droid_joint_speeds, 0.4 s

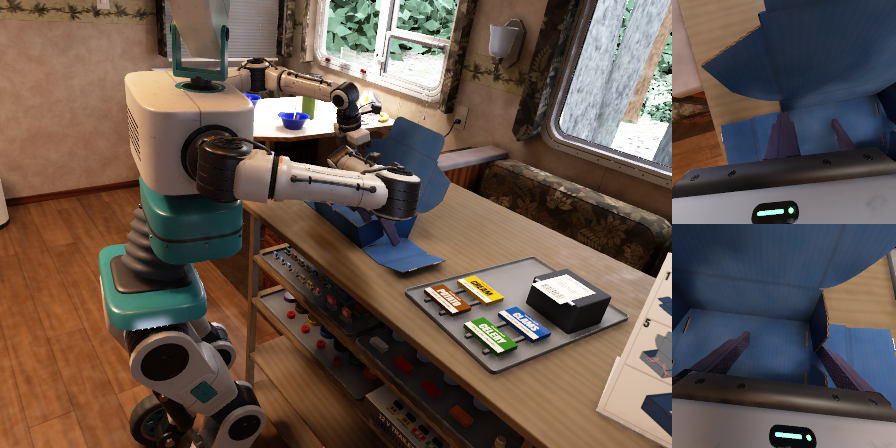R joints 85 24 -98 107 47 -78 88, 538 -49 19, 58 3 -81, 5 -100 0, 125. L joints 96 32 -93 93 79 -82 64, 563 137 94, 31 1 -95, 3 -100 0, 0. Torso joints 322. Base. Camera -179 -1020 628, 45 77 -45, 88 -46 11

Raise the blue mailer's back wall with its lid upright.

[0.00, 0.00, 0.00, 0.00, 0.00, 0.00, 0.00, 0.02, -0.02, 0.01, -0.01, 0.05, -0.02, 0.01, 0.04, 1.00, 0.000, 0.000, 0.000, 0.000]
